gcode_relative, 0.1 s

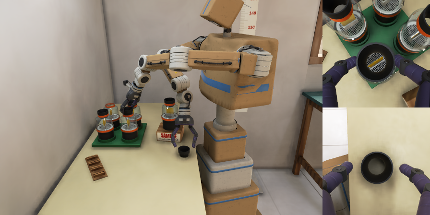R 274 118 821, 13 39 -91, 95 -31 0, 74, tips 0 -45 146, 0 45 147. L 525 -92 961, 35 -40 -85, -75 -67 0, 52, tips 0 33 145, 0 -35 146. Base. Camera 566 1092 1431, -17 -91 -37, -98 20 -4

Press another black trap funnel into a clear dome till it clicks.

T1 G91 G1 X0.0 Y0.0 Z0.0 A0.0 B0.0 C0.0 S74.3
T2 G91 G1 X-0.2 Y1.0 Z-2.3 A0.0 B0.0 C0.0 S36.5
